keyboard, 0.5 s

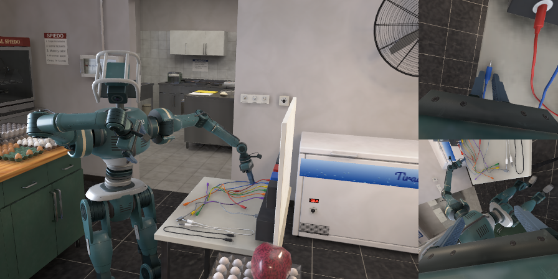R -256 360 1317, 18 62 76, -18 78 -60, 110. L 270 757 2039, 32 94 -11, -30 0 -95, 18. Base. Camera 771, 1 24 97, 100 -2 0

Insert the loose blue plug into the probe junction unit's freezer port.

L> x18
